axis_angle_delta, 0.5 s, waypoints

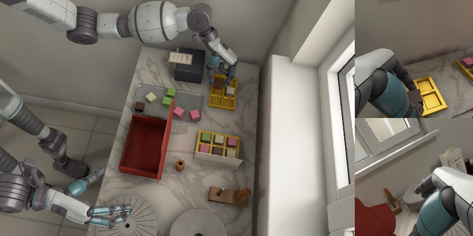R 545 -71 971, 47 73 -50, 87 -48 11, 119, tips 21 -14 152, 30 130 154, 6 130 155. L 693 474 870, 8 -43 -90, -98 -20 1, 14, tips 21 -33 153, 23 -81 155, 9 -55 79. Base. Camera 749 -189 1792, -14 44 -89, 92 38 5

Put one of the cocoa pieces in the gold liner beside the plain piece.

right position: 0.0 0.0 0.0; rotation: 0.54 -0.56 0.63 0.1
left position: 0.5 0.5 -0.2; rotation: 0.44 -0.28 0.86 0.8; gripper: 0.0; thumb: 0.1 -0.9 -0.2; index: 0.1 1.0 -0.2; middle: 0.0 0.0 0.0
